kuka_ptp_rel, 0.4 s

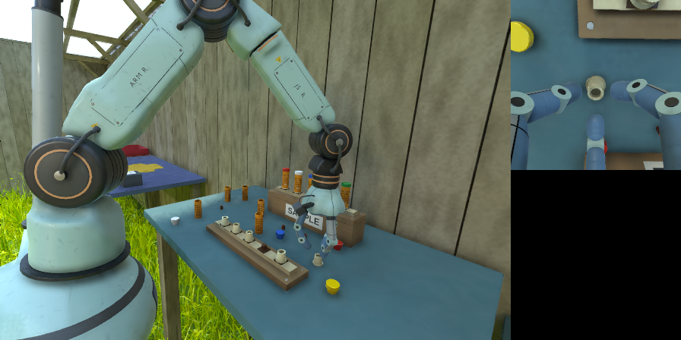R joints 30 26 108 5 40 -95, 391 -238 49, -1 0 -100, 49 87 -1, 32, tips 0 -24 146, 21 12 146, -21 12 146. Torso joints 280. Base. Camera -57 -517 346, 64 74 -22, 76 -65 2

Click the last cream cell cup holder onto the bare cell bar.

PTP_REL {A1 -0.23, A2 1.36, A3 -0.88, A4 0.02, A5 -0.46, A6 0.18}
GRIP(32.3)
